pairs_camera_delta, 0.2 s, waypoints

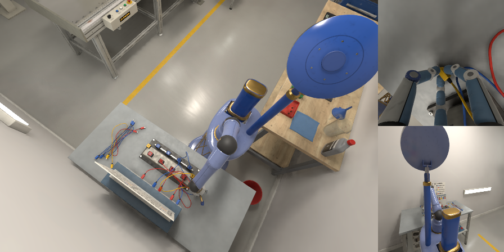R 78 447 1224, 17 43 89, -95 -16 26, 11, tips 0 -10 146, 13 8 146, -13 7 146. Base. Camera 1315, 7 -38 -92

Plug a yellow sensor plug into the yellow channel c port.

position x=+6 y=-1 z=-12 rotation rx=+0.0 ry=-0.2 rz=+0.1 grip=-11 thumb thumb_x=+0 thumb_y=+5 thumb_z=-3 index index_x=-8 index_y=-5 index_z=-4 middle middle_x=+8 middle_y=-4 middle_z=-4
